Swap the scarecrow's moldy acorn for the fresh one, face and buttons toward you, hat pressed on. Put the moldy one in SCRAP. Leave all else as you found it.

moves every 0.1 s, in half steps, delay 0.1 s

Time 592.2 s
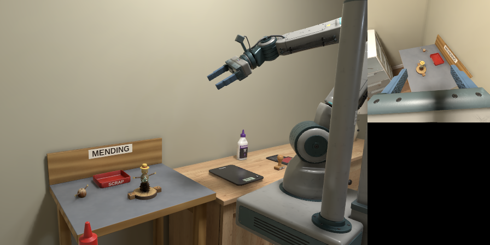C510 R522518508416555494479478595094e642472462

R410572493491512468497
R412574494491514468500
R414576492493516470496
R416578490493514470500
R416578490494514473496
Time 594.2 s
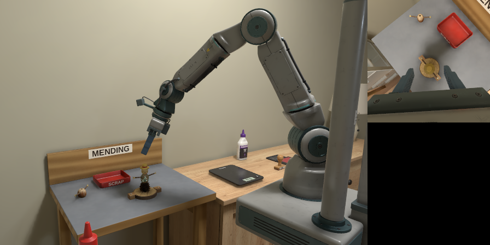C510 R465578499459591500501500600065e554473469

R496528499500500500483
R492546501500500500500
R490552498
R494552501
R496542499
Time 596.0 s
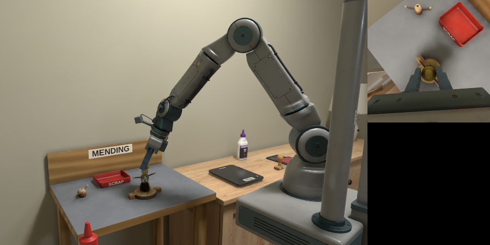C510 R463594499459591500501500600032e545478473

R502478500
R502468500
R502472500
R515478505
R537490510
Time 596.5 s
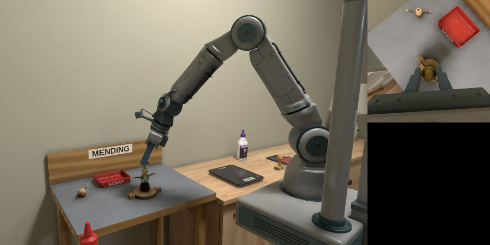C510 R463589500459591500501500600032e547476471

R560518518
R571546522
R571568524
R564578520
R548584516
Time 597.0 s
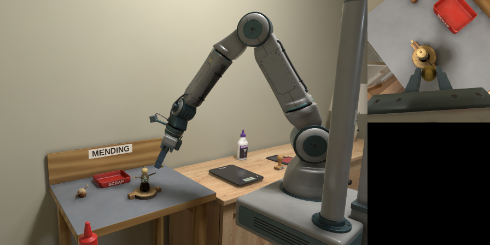C510 R478595504459591501501500600032e553474479

R533584511
R521576507
R512564504
R504546501
R498534498
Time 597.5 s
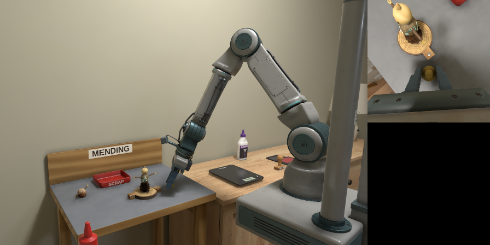C510 R486615506459591501501500600032e553484507

R498520498
hold
hold
R500506502500500500514
hold
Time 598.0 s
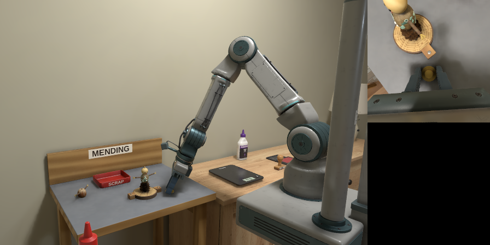C510 R486619506459591500501500600032e553489514

hold
hold
R501502496
R501492496
R499476496
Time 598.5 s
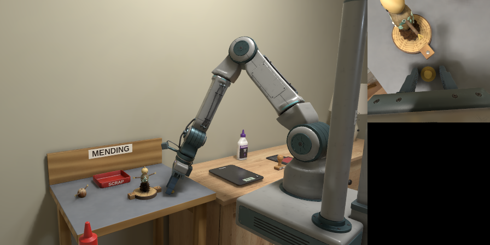C510 R486619507459591500501501600046e553489514

R492452497
R485434493502500500497
R471426489
R461428488500500500500
R454432484
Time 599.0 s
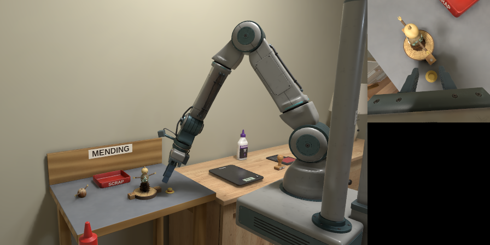C510 R482605505458591500501500600043e552478493

R444434483
R433442479
R429462478
R444490485
R471518493
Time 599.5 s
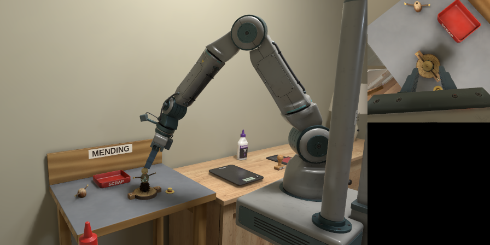C510 R466592500459591500501500600043e547476471

R492532499
R500530502
R500520500
hold
hold
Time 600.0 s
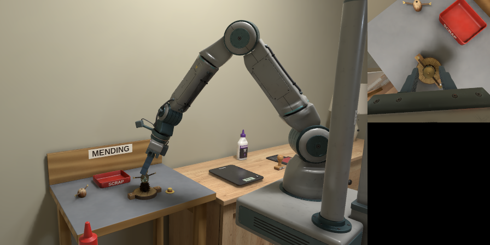C510 R464598500459591500501500600043e542480472

R502500500
hold
R500500500500500500475
hold
hold
hold
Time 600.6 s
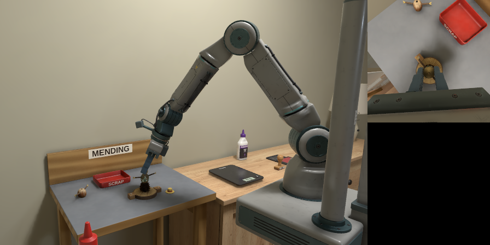C510 R464598500459591500501500600022e542480473

R500494500
R500480500500500500496
R502464500
R502454500
R504460513
R506478537
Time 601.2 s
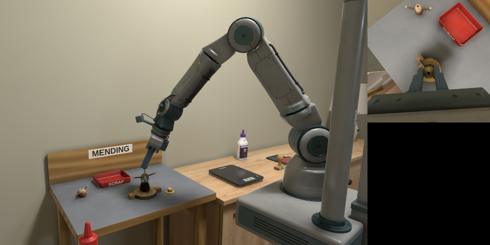C510 R464592499459591500501500600022e545478470

R512508563
R515536580
R516554586
R514562585e476534575
R513570579e477538577
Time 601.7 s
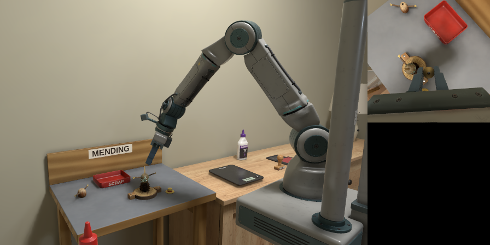C510 R467595515459591500501500600022e543480479

R513576569e477544577
R510574550e481542570
R507564530e485536554
R502550514e488530539
R499536504e492522527
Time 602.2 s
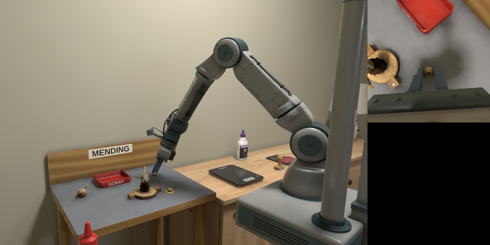C510 R470613530459591500501501600022e538490497

R500524502e495514517
Re499506508
R502504500500500498500
hold
hold
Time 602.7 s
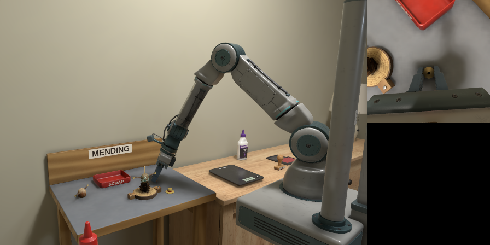C510 R469618531458591500501500600022e537494501

hold
R502504498500500500520
hold
R500500500
hold
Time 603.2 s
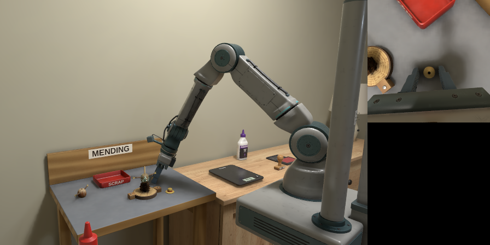C510 R470619531459591500501500600042e537494501

R500492500
R500480500
R500460498
R499436492
R497416479500502500500
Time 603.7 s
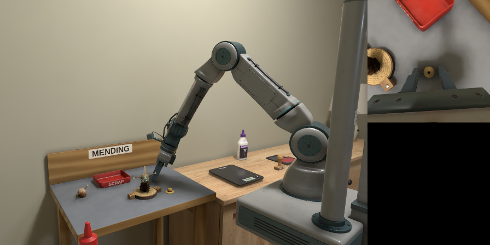C510 R470615531459591500501500600042e537492498

R492406460
R488408439500504502503
R484418422500504502500
R484436410500504502500
R480458399500504502500
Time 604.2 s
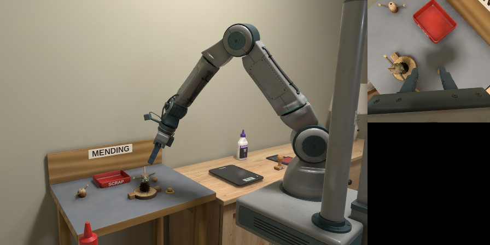C510 R467593519458591501504500600045e545479480

R481496408
R484544435
R491574466500502500500
R498576488
R501556496
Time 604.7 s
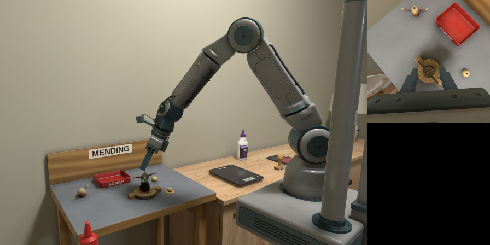C510 R463596500457590502506500600045e543479471

R502538500
R500524502
hold
R500502500
hold
